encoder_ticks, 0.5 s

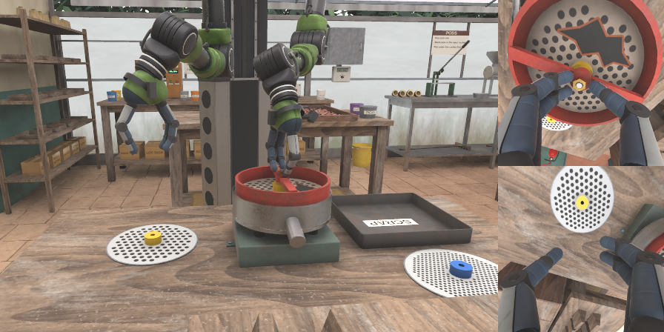R joints 46 -16 119 -29 -75 -133, 274 -491 1032, 0 0 -100, 4 100 0, 50, tips 0 -34 146, 12 33 147, -12 33 147. L joints -58 22 66 -27 -63 -128, 406 -229 971, -7 1 -100, 97 -23 -7, 21, tips 0 19 145, 12 -19 147, -12 -19 146. Torso joints 843. Base. Camera 1016 -774 1189, -78 57 -26, 59 81 0
2567,1871,3402,1722,1192,533,50,0,-34,146,12,33,147,-12,33,147,1389,2293,2801,1738,1329,590,21,0,19,145,12,-19,147,-12,-19,146,843,0,0,2048

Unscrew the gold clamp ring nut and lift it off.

2567,1871,3402,1722,1192,533,50,0,-34,145,12,32,146,-12,32,147,1383,2304,2778,1714,1310,644,0,0,12,146,12,-10,147,-12,-12,147,843,0,0,2048
